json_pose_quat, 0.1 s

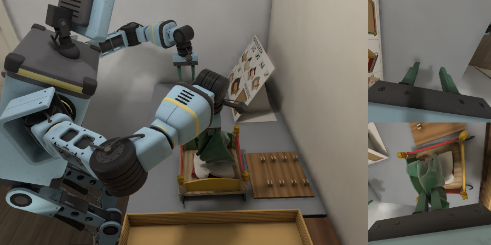R 539 -274 987, 7 34 -94, -20 -92 -34, 8. L 565 236 922, 0 0 -100, -98 22 0, 50. Base. Camera 351 -964 1527, 12 81 -58, 98 -20 -7
{"right": {"position": [0.539, -0.274, 0.987], "rotation": [0.173, -0.979, 0.107, -0.016], "gripper": 0.008}, "left": {"position": [0.565, 0.236, 0.922], "rotation": [0.003, 0.624, -0.781, 0.001], "gripper": 0.050}, "base": [0.000, 0.000, 0.000]}

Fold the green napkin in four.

{"right": {"gripper": 0.005}, "left": {"position": [0.566, 0.236, 0.922], "rotation": [0.002, 0.624, -0.782, 0.001]}}
